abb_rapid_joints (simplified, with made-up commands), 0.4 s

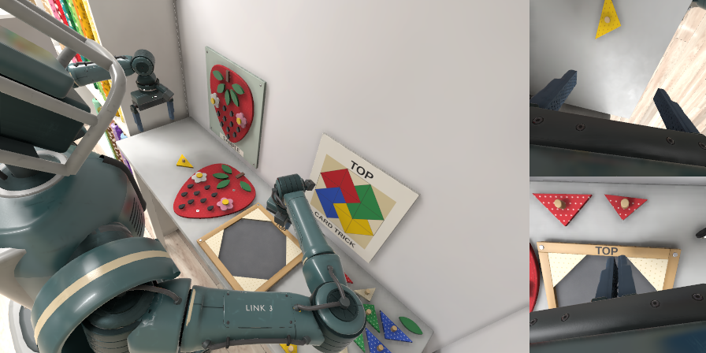R joints 79 41 -88 102 -108 77 -133, 497 -151 66, 21 7 -98, 27 -96 -1, 4. L joints 65 82 -54 114 91 -102 -55, 371 404 172, 0 0 -100, -100 -9 0, 110. Torso joints 379. Base. Camera 79 -434 742, 52 49 -70, 75 -66 9
T_ROB_R: MoveAbsJ [79.3,41.4,-88.1,102.5,-107.8,77.3,-132.9], v10, fine, tool0;
T_ROB_R: g_MoveTo 3.8;
T_ROB_L: MoveAbsJ [64.6,82.4,-53.7,113.7,91.2,-101.5,-54.5], v10, fine, tool0;
T_ROB_L: g_MoveTo 110.0;
Set_torso [378.7];
Set_base [0.0,0.0,0.0];

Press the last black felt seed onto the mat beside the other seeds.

T_ROB_R: MoveAbsJ [77.6,50.2,-86.4,94.2,-107.3,68.3,-148.7], v300, fine, tool0;
T_ROB_R: g_MoveTo 6.9;
T_ROB_L: MoveAbsJ [64.6,82.3,-53.7,113.7,91.1,-101.6,-54.5], v10, fine, tool0;
Set_base [-0.1,0.0,0.0];
